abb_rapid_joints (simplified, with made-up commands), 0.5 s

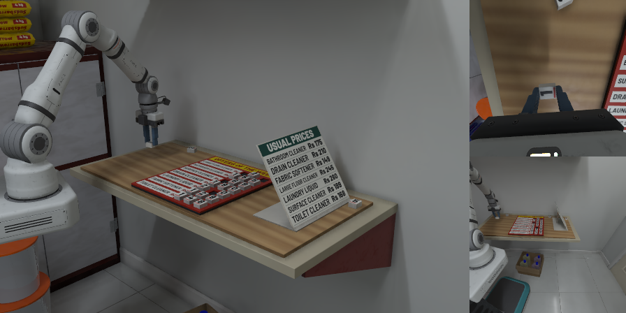R joints -29 34 100 0 45 7, 542 267 953, 1 1 -100, 37 -93 0, 33. Torso joints 526. Base. Camera -110 -1522 1501, 47 82 -31, 86 -50 -1
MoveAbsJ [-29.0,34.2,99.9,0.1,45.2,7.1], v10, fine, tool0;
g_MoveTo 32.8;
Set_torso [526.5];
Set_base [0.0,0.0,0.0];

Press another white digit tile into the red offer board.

MoveAbsJ [-16.3,32.3,102.0,0.0,45.2,23.6], v300, fine, tool0;
g_MoveTo 23.8;
Set_base [-0.2,0.0,0.0];
